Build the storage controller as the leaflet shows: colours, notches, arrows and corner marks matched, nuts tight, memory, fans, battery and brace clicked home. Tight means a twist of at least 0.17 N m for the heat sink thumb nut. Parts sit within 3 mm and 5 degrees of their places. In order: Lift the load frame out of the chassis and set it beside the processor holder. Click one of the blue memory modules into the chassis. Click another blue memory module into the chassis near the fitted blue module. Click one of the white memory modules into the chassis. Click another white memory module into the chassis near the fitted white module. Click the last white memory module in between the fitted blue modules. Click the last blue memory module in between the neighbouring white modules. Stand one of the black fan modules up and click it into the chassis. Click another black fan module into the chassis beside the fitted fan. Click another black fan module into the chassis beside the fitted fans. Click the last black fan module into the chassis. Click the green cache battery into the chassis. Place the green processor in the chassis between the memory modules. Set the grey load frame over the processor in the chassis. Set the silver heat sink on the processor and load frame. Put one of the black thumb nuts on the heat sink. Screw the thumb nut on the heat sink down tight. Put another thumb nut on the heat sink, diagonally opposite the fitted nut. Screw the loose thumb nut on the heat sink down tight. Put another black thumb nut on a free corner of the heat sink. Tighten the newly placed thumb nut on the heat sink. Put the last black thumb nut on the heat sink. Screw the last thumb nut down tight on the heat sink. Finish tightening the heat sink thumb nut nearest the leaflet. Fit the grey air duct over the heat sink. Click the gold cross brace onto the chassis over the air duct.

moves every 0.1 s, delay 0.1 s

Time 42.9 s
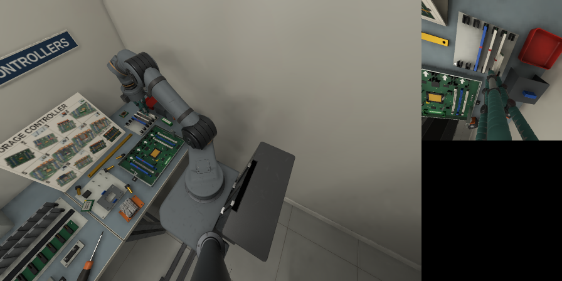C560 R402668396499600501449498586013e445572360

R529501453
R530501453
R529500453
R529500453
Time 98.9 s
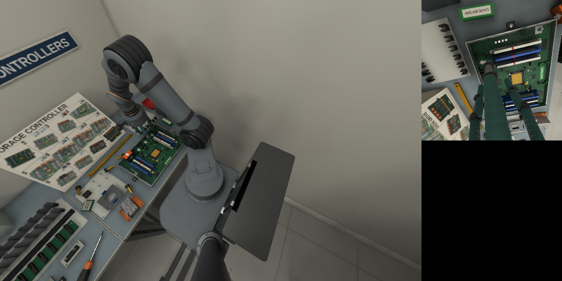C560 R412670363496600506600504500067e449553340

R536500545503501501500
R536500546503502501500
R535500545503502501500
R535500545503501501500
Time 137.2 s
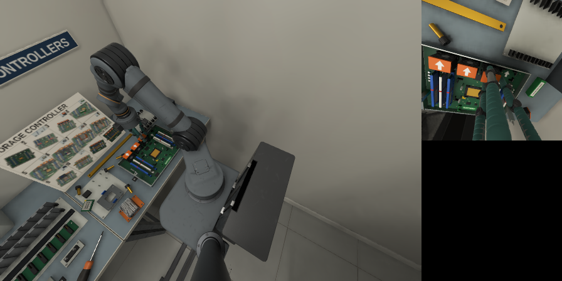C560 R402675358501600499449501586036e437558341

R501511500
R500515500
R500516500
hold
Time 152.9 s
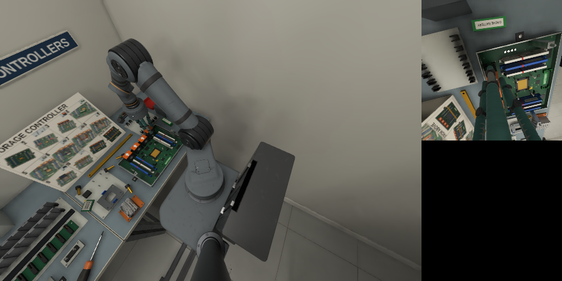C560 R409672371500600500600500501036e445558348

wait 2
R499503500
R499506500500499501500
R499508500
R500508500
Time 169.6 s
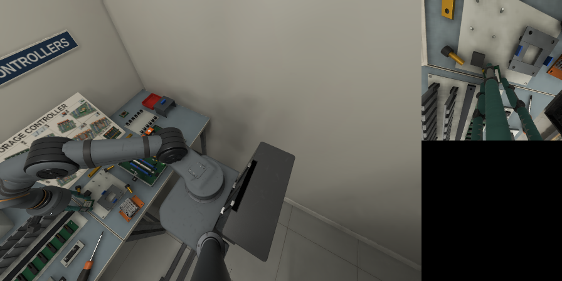C560 R351684267498600501585502552050e403584284

hold
R500500501500500500483
hold
R500500500
hold
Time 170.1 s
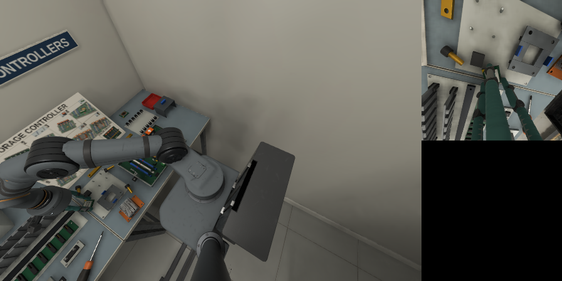C560 R351684267498600501585502552041e403584285

hold
hold
hold
hold
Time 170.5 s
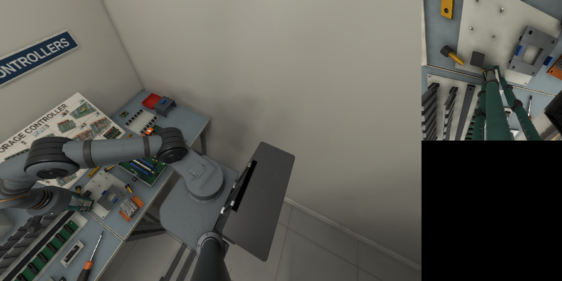C560 R352684267498600501585502552040e403584285

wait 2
R500494500
R500486500
R502475502500498500500
R506469506500493499500
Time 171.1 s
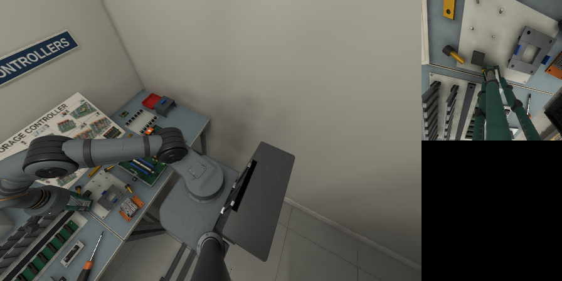C560 R352679267497600501585502553040e404580285

R516474517500483499500e517481516
R525485527501473499500
R531493533500467499500
R533498534500465499500
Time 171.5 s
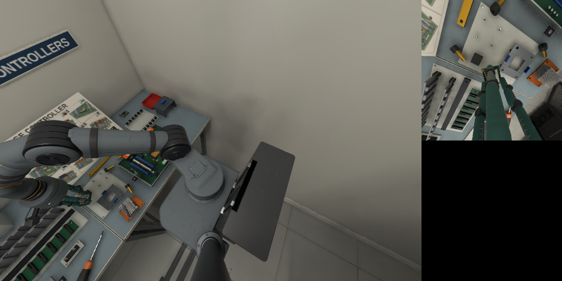C560 R358670274497600501569501572040e411573291

R533500534500464499500
R533500534501463498500
R533500534501463498500
R533500534500464499500
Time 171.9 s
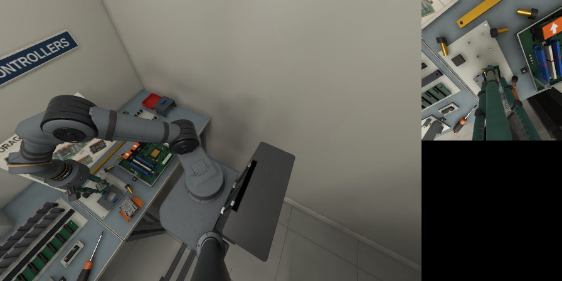C560 R373670289498600500521500598040e422565302

R533500534500464499500
R533499534500464499500
R533500534500464499500
R533500534500464498500
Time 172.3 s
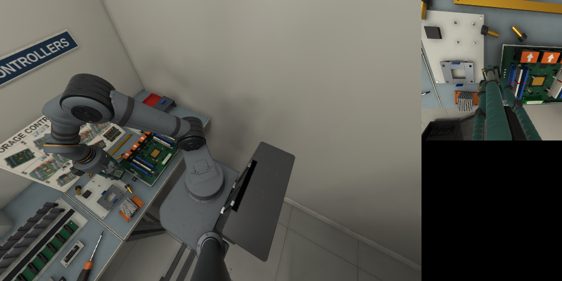C560 R387670304498600500466499594040e434558312

R533500534501463498500
R532500534501464499500
R533500534500463500500
R533500534500464499500
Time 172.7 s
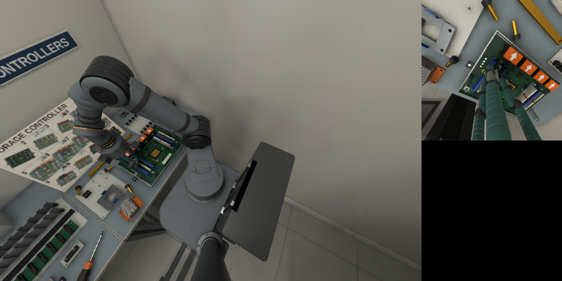C560 R404670321499600500417499556040e447553323

R533500534500464499500
R531502532500466499500
R522512523500475500500
R512522513501486500500
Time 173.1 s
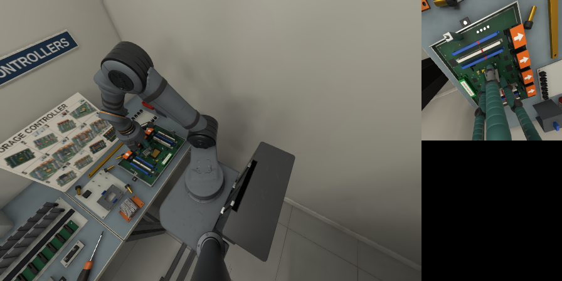C560 R418671336499600499400499508040e454552330

R504522505501494499500e493514504
R500516501e492512502
R500507500
hold
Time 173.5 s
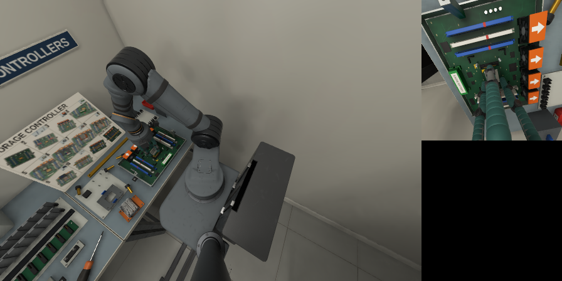C560 R420679338500600500400500499040e451556331

R500500500
hold
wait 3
R501503500500499500500
R501507499
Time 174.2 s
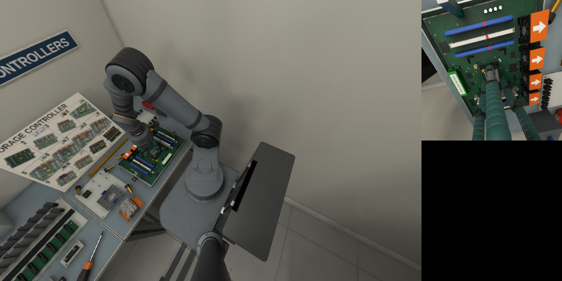C560 R420680338500600500400500498040e451556331

R501508499
R500506500
R500505500
R500504500
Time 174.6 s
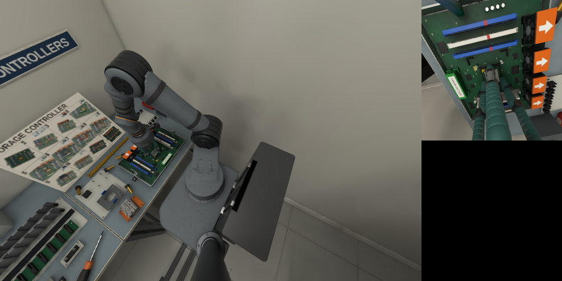C560 R420683338500600500400500498040e449558332

hold
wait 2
R500503500500500500510
R500503500500500500507
hold
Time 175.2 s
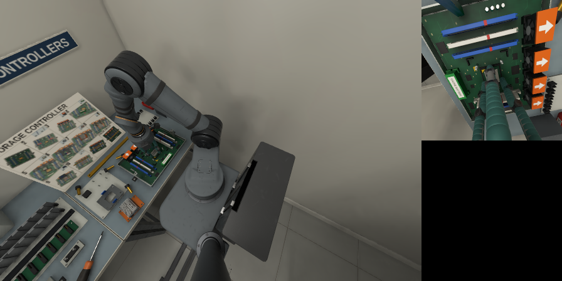C560 R420683338500600500400500498042e449558332

hold
hold
hold
R501496500
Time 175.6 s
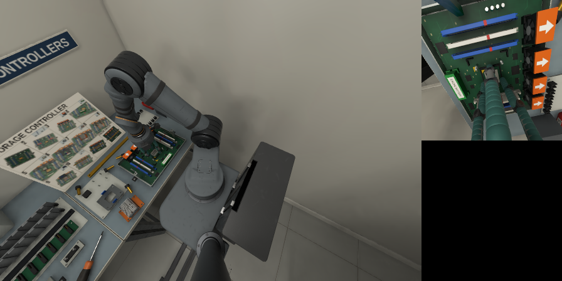C560 R420683338500600500400500498047e449558332

R500487500500500500490
R497475497500500500473
R491469490
R478478476
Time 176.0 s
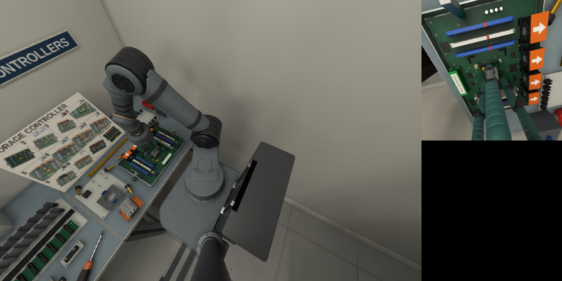C560 R420677337500600500400500498042e452555331

R466491463
R460498456
R460500455
R460500455
